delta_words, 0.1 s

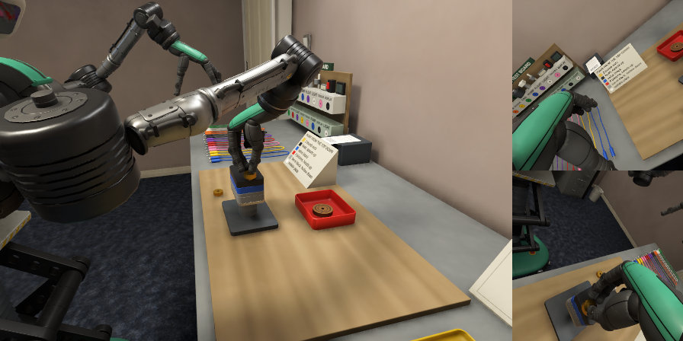R -24 211 531, 1 100 2, -74 -1 67, 8, tips 15 35 125, 24 57 126, 6 58 126, -10 40 66, -22 39 59. L -171 97 846, 0 100 0, -98 0 -22, 96, tips 15 12 123, 21 -106 124, 4 -106 125, -12 -107 122, -28 -104 102. Camera 1165, -1 39 92, 100 3 0

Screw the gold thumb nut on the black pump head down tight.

R right 2 down 8 near 2 tipnear 1 cw 26 close 1t500500500i500501500m500500500r500500499l500500500 L right 1 near 1 tipaway 0
